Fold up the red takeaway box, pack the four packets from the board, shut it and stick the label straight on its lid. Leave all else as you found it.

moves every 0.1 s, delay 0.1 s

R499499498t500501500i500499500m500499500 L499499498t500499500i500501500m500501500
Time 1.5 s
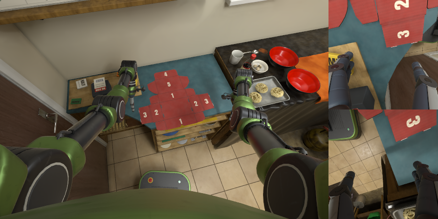C563 R601715364500600500505500600126t500425646i512574647m488574647e575631304 L450715379500600500495500400126t500575645i512426647m488426647e447628315 E503563

R501502505504499499500t500509500i500491500m500491500 L500502505505500500500t500491500i500509500m500509500
R505508515511498497500t500512500i500488500m500488500 L500508516512500499500t500488500i500512500m500512500
R495511519517491500500t500511500i500489500m500489500 L504512518517506494500t500489500i500511500m500511500
R477511516520480507500t500510499i500490499m500490499 L509512513519517487500t500489500i500511500m500511500
R457506507520471512500t500511500i500489500m500489500 L512508500519527482500t500489500i500511500m500511500
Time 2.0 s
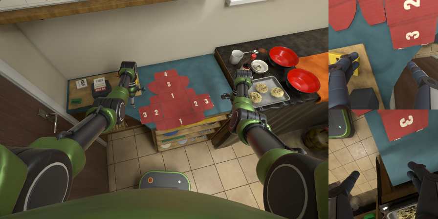C563 R600718369499599514497486599104t500439646i512560647m488560647e573634300 L452719384505599514490514402104t500561646i512440647m488440647e447631312 E503563

R446501498520465515500t500511500i500489500m500489500 L513502490520534480500t500489500i500511500m500511500
R443494489519462514500t500512500i500488500m500488500 L513495480520537481500t500489500i500511500m500511500
R443489483519461513500t500511500i500489500m500489500 L512489474520538483500t500489500i500511500m500511500
R444484476519460512500t500511500i500489500m500489500 L511484466520539486500t500489500i500511500m500511500
R446480471519459510500t500511500i500488500m500488500 L510479460520540489500t500489500i500511500m500511500
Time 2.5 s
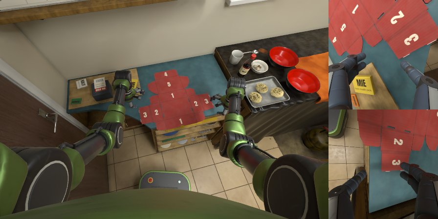C563 R578716367469590531456458579070t500456646i512543647m488543647e565647281 L458717379540587528453546424071t500544646i512457647m488457647e444646291 E503563

R448476464518459509500t500512500i500488500m500488500 L508475453520540491500t500489500i500512500m500512500
R451472459518459506500t500512500i500488500m500488500 L506471448520541494500t500488500i500512500m500512500
R454468453518460505500t500512500i500488500m500488500 L504468442520541496500t500488500i500512500m500512500
R457466450518460503500t500505499i500496499m500496499 L501465439520541499500t500496499i500503499m500503499
R461464448517461501500t500514496i500489497m500489497 L499463436519540501500t500486496i500511497m500511497
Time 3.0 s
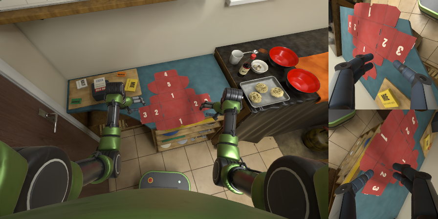C563 R558705351444579527428438532037t500472646i512527647m488527647e558654257 L461705358562576521429565474039t500529646i512472647m488472647e444654265 E503563

R465463447517462500500t500504499i500497499m500497499 L497462436518539503500t500497499i500502499m500502499
R474470456513469499500t500512497i500491498m500491498 L497469448514531503500t500488497i500510498m500510498
R485481471t500497502i500501502m500501502 L498481467509519503500t500502502i500501502m500501502
Rt500504499i500497500m500497500 Lt500495499i500504500m500504500
R498497497t500494502i500503501m500503501 Lt500505502i500498501m500498501
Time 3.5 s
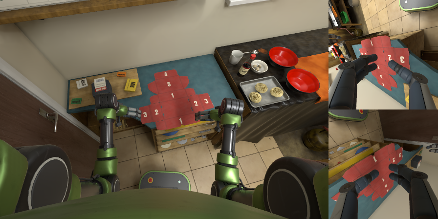C563 R548695337437576517423437493024t500480644i512521646m488521646e554655243 L460695341565576511424563514025t500521644i512479646m488479646e445655248 E503563

L500500500500501500500t500503501
Ri500502501m500502501
hold
R500499498501500500500
hold
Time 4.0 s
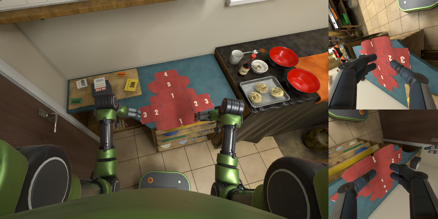C563 R548695336437576516423437493030t500476645i512523647m488523647e554655242 L460695340565576510424563515029t500524645i512478646m488478646e445655247 E503563

L500499497
L500499497
hold
hold
hold
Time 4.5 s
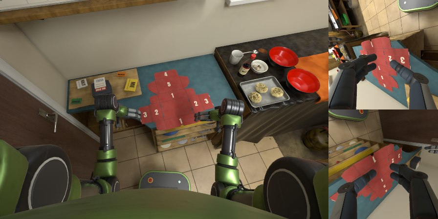C563 R548695336437576517423437492030t500476645i512523647m488523647e554655241 L460695340565576510424563515029t500524645i512478646m488478646e445655246 E503563

R500500498
R500505498e500505501 L500504499e500505501
R500513499e500513501 L500512499e500513501
R500523499e500521501 L500522499e500521500
R500530499e500526501 L500530499e500526500
R500532499e500528500 L500532499e500528500
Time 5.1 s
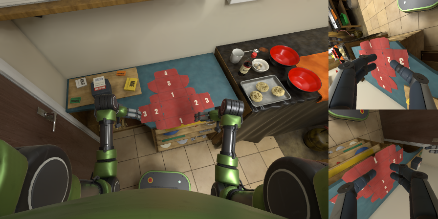C563 R548696336437576517423437492030t500476645i512523647m488523647e554655242 L460695340565576510424563515029t500524645i512478646m488478646e445655246 E503563

R500530499e500529501 L500531499e500529500
R500524499e500529502 L500525499e500529501
R500515499e500522502 L500516499e500522501
hold
hold
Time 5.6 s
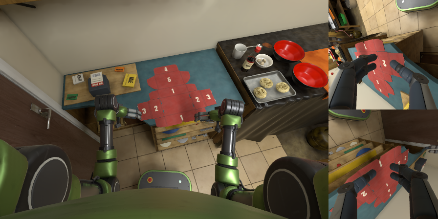C563 R548695336437576517423437493030t500476645i512523647m488523647e554655241 L460695340565576510424563515029t500524645i512478646m488478646e445655246 E503563

hold
hold
B500498501
B502490507
R500500499 B506477517
L503499499500500500500 B510463528
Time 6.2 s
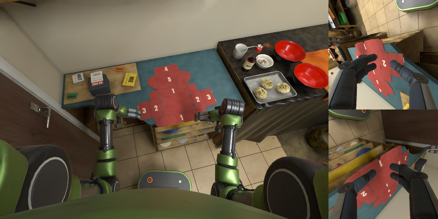C563 R549694336437576517422437492030t500476645i512523647m488523647e557655242 L461695340565575510424564515029t500524645i512478646m488478646e447655247 E503563

B513452536
B515444542
B516439545
B517437547
B516439546
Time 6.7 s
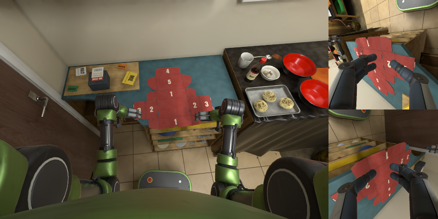C563 R547695336436575517423437493030t500476645i512523647m488523647e553655242 L460695340565576510424563515029t500524645i512478646m488478646e444655247 E503563

B515445542
B512454535
B510465527
B506478517
B502491507
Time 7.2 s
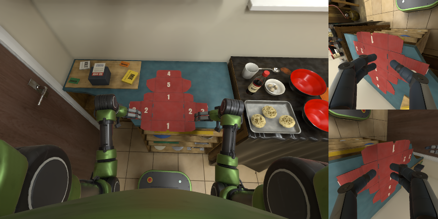C563 R546695336436575517423437493030t500476645i512523647m488523647e552655241 L459695339565576510424563515029t500524645i512478646m488478646e442655246 E503563

hold
hold
hold
hold
hold
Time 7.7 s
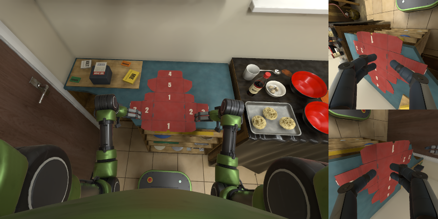C563 R548695336437576517423437492030t500476645i512523647m488523647e555655242 L461695340565575510424564515029t500524645i512478646m488478646e446655247 E503563

B500500500 E499498
E494489
E489478
E487475
hold
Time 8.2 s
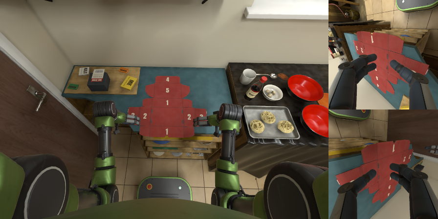C559 R544696337436576515423437490030t500476645i512523647m488523647e554656242 L457696337565575512424563512029t500524645i512478646m488478646e445656244 E501559

hold
hold
hold
hold
hold
hold
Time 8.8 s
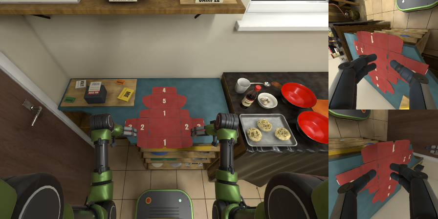C557 R543696337436576514423437489030t500476645i512523647m488523647e554657243 L455696336564575513423563511029t500524645i512478646m488478646e444657242 E500557

R500518499 L502518499
R500536500 L504536500
R500552500 L506552500
R500555500500499500500 L506554500500499500500
R500546500 L505546500
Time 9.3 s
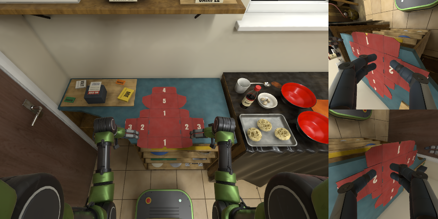C557 R542709337436575513424437488030t500476645i512523647m488523647e554657242 L457709336565575513424564511029t500524645i512478646m488478646e444657241 E500557

R499534499 L504534499
R498522499 L503522499
R498514499 L502514499
R499508499 L501508499
hold
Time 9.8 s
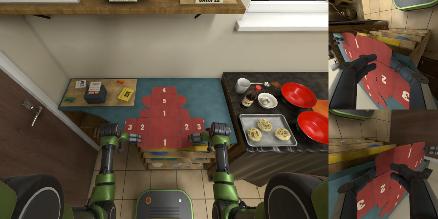C557 R542719337436575513423437488029t500477645i512523647m488523647e554657243 L458719337564575514423564510028t500523645i512478646m488478646e444657242 E500557

hold
Lt500502501
Rt500497501
Lt500503501
R498501499t500496502 L502500499
R496500499 L506500499t500504501
R493500499t500495502 L509500499500500500500
R491500499 L511500499t500504501
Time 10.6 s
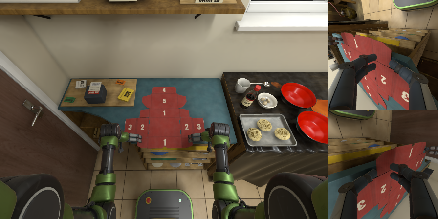C557 R542720338436576513423437488028t500478645i512523647m488523647e554657243 L458719337564576514423563510028t500523645i512478646m488478646e444657242 E500557

R491500499 L510500499t500504501
R493499498t500495501 L508499499
R494497498 L506497499
R495494498t500497501 L505494499t500502501
R495490499 L505489499t500500501
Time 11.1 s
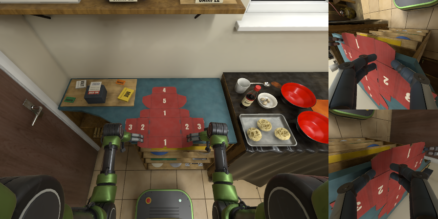C557 R540719338436576513423438488033t500473646i512523647m488523647e554657243 L461718337563576514423562510033t500527646i512478646m488478646e444657242 E500557

R494484499t500501500 L506484499
R491478499t500504500 L510478499t500496500
R485474498t500507499 L515474498t500494499
R478473498t500509499 L523473498t500491499
R469475498t500512498 L531476498t500488498
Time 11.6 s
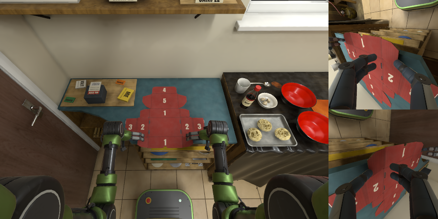C557 R537711337437577513422438488040t500466647i512523647m488523647e554657242 L463711337563577514422562510039t500534647i512478646m488478646e444657241 E500557

R461482499t500516497 L539483499t500485497
R454492499t500517497 L545492499t500483497
R453504498t500513498 L546504498t500489498
R459511499t500501501 L540511499t500500501
R465515498t500494503 L535516499t500505503
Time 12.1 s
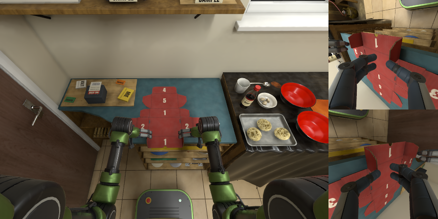C557 R523706338437576513422438488018t500488642i512523647m488523647e555657243 L477705337563576514422562510018t500512642i512478646m488478646e443657243 E500557

R468521497t500491504 L532522498t500509504
R473526497t500488504 L527527497t500512504
R479531498500500501500t500490503 L521530498t500510502
R487528499t500492502 L513528499t500507501
R493519499t500494501 L507519499t500506501
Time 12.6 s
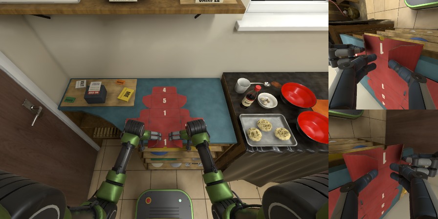C557 R512715337436576513423437488028t500477646i512523647m488523647e555657245 L489715337564576514423563510028t500523645i512478646m488478646e443657245 E500557

R501497500 L499498500
R510475499t500493501 L490475499
R521457504 L479457504t500507502
R533447511 L467446510
R538455522t500500499 L461454522t500501500
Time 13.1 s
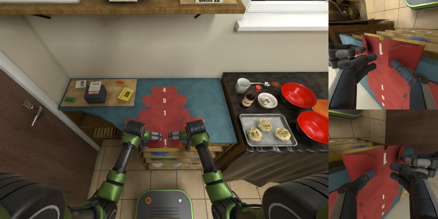C557 R515709338436576513423437488033t500472646i512523647m488523647e555657244 L486709337564576514423563510033t500527646i512478646m488478646e443657244 E500557

R539471538t500503500 L461470537t500497499
R536485552 L463485551t500496499
R535495561t500503500 L465495560
R534499563 L465499563
R534501563 L465501563
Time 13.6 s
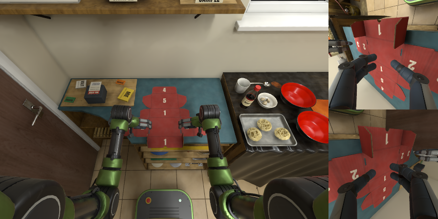C557 R529700355435575512424436488031t500475646i512523647m488523647e554655263 L471700355564575513423564510030t500525646i512478646m488478646e444655262 E500557

R532507560 L467507559
R528517557 L470517556
R523531552 L476531551
R517544545 L481544545
R510547533 L489547534
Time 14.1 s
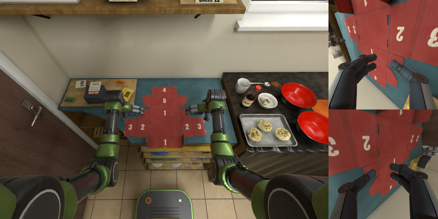C557 R541706379435575512424436488030t500476646i512523647m488523647e557648285 L459706378565575513424564510030t500524646i512478646m488478646e441648284 E500557

R503539519 L496539519
R497526507 L503526507
R493514500 L507514500
R491506498 L509506498
R490502498 L510502498
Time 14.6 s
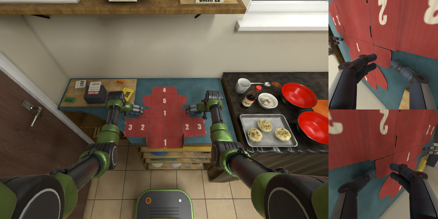C557 R541719385435575512424436488029t500476646i512523647m488523647e558644292 L458719384564575514423563510029t500524645i512478646m488478646e441645290 E500557

R491501499 L509501499
R492500500 L507500499
R494497500t500499500 L506497499
R494493499 L505493499
R494488499 L506488500
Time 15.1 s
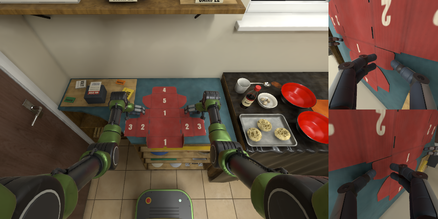C557 R539719386436576513423437488032t500474645i512523647m488523647e557644292 L460719385563576514423563510032t500526646i512478646m488478646e442645291 E500557

R493483499 L507483500t500496500
R490478498t500505500 L510478499
R484474498 L516474498t500493499
R476474498t500509499 L524473498t500491498
R468476498t500511498 L532476499t500489498
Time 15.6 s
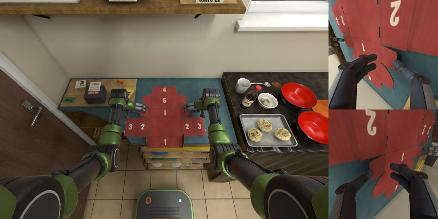C557 R537711385437576513422438488037t500468647i512523647m488523647e556646290 L462711385563577514422562510036t500531647i512478646m488478646e443646289 E500557

R460483498t500513498 L540483499t500488498
R454493498t500513498 L545493499t500489498
R454504497 L544504498
R459510497t500497502 L539510498t500503502
R465515497t500492503 L535515498t500508503
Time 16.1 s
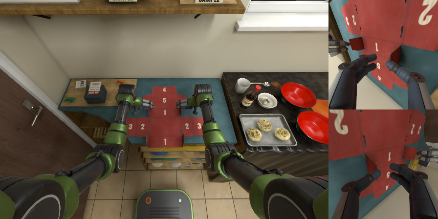C557 R523706386436576513423437488017t500488642i512523647m488523647e550645290 L477705385563576514423562510017t500512642i512478646m488478646e448646290 E500557

R468521497t500489504 L532522497t500511504
R473528497t500486504 L527528497t500514505
R479532498t500487503 L521532499t500513503
R486528498t500491501 L514527499t500509502
L507518498
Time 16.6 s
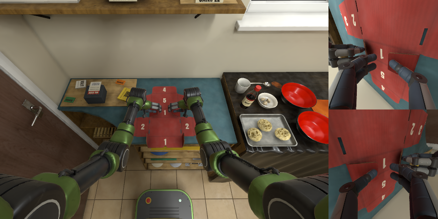C557 R511715385436575513423437488030t500475646i512523647m488523647e547644292 L488715385564576514423563510030t500525646i512478646m488478646e452644292 E500557

R501497498 L499497498
R509475497 L491476497
R521457495 L480457494
R533444492 L468444491
R542451481t500501500 L458451480t500500499
